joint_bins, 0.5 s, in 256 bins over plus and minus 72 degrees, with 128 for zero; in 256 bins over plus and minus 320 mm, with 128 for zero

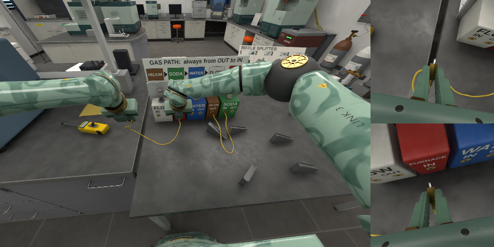R joints 105 6 -116 77 -120 71 -124, 593 -13 83, 41 -1 -91, 1 -100 1, 11. L joints 105 43 -104 109 94 -84 96, 539 188 135, 42 0 -91, 1 -100 1, 11. Torso joints 356. Base. Camera 141 -7 494, 70 -6 -71, -8 -100 0

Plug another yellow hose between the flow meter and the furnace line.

126 127 128 125 128 127 127 0 128 128 128 128 128 128 128 0 128 128 128 128
